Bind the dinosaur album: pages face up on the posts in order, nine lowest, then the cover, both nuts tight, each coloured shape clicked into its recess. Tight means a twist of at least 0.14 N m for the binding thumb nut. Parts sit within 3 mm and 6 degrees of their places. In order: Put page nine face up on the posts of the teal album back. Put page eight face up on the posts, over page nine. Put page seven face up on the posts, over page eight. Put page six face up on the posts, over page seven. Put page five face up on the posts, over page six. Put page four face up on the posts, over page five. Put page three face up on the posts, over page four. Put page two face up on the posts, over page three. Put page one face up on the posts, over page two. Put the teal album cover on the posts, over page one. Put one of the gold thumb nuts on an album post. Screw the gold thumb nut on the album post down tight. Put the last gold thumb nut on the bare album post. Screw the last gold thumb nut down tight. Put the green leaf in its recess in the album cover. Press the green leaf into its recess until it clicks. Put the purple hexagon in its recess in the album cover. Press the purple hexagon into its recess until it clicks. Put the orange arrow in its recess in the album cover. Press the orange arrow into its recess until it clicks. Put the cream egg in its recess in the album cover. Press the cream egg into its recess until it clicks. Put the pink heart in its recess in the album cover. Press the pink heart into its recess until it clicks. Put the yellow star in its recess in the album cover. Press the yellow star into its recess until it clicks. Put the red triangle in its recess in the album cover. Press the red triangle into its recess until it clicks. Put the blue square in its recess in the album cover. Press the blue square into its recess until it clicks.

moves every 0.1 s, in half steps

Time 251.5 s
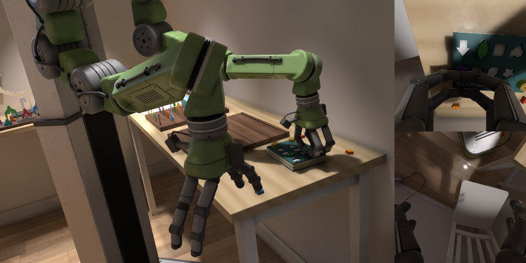C519 R497581376500600500559500581126t519406633i518594634m482595634r482406634e445530431 L567609480509600502466501594000t519505626i518495626m482495630r482505630e497534518

L495494504t500504501i500501499m500502495r500498495
L498472504t500514504i500487503m500487500r500513500
L509452505502496496500t500515505i500485503m500485501r500515501
L542458515502486493500t500511503r500513503
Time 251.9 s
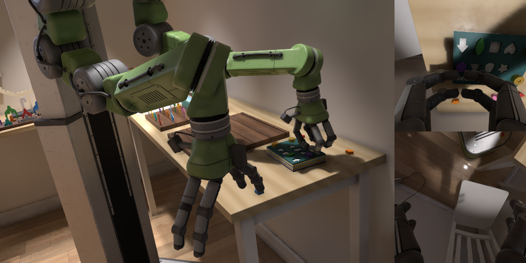C519 R498581376500600500559500581126t519406633i518594634m482595634r482406634e445530431 L568604480509600503465500594013t519516630i518487629m482487629r482513629e496532518

L580476526504474492500i500493502
L605490532505468491500
L610500532505468491500
L591516527504472492500
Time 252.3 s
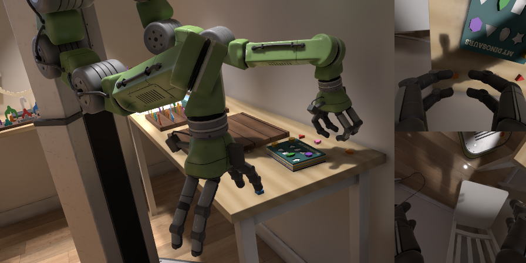C519 R498581376500600500559500581126t519406633i518594634m482595634r482406634e445530431 L587602486513599509446499584024t519520631i518480631m482480630r482520631e511527515

L566528522504480492500
L534534514503490495500
L508532507500496497500
L497522502
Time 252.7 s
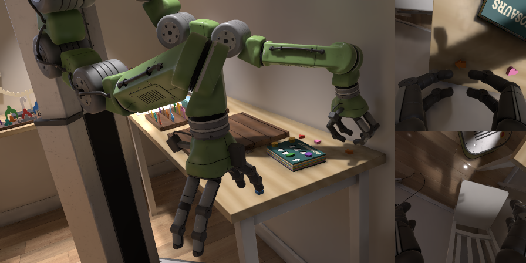C519 R498581376500600500559500581126t519406633i518594634m482595634r482406634e445530431 L597608489515598513438499578024t519520631i518480631m482480630r482520631e520525512

hold
hold
L498502501
hold
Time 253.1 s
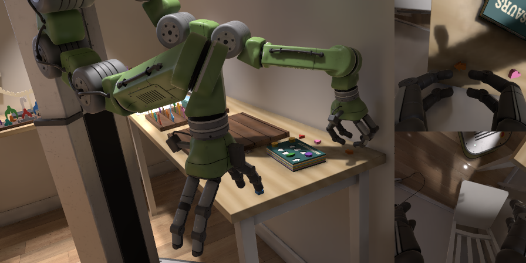C519 R498581376500600500559500581126t519406633i518594634m482595634r482406634e445530431 L597610489515598512438500578024t519520631i518480631m482480630r482520631e520526512

hold
hold
L497514500500506500500
L498528497500512500500
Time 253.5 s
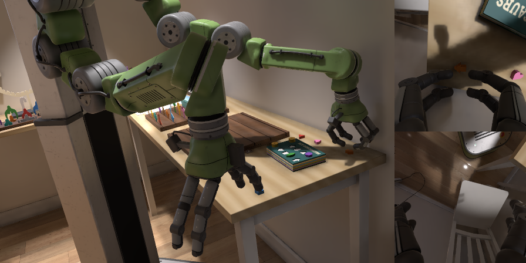C519 R498581376500600500559500581126t519406633i518594634m482595634r482406634e445530431 L597612489515598512440500580024t519520631i518480631m482480630r482520631e520526512

L499522498
hold
L498498501499500498500
hold
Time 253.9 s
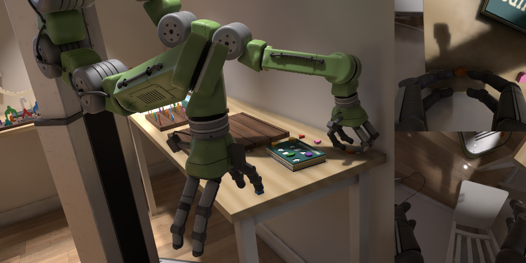C519 R498581376500600500559500581126t519406633i518594634m482595634r482406634e445530431 L597614489516598511442500582024t519520631i518480631m482480630r482520631e520527512

hold
L497500502t500495500i500503500m500502500r500497500
L498502501t500493500i500505500m500505500r500495500
Li500505500r500495500
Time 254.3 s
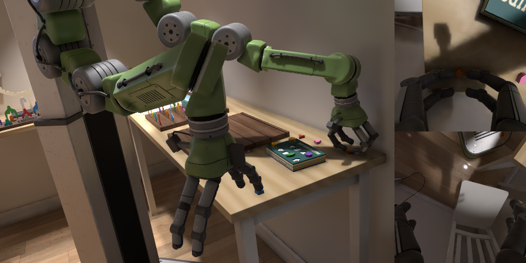C519 R498581376500600500559500581126t519406633i518594634m482595634r482406634e445530431 L597614489516598511442500582018t519516631i518482631m482483630r482517631e520527512

Lt500499500i500502500m500505500r500495500
Lt500502499i500500499m500505500r500495500
Lm500505500r500495500
Lm500505500r500495500
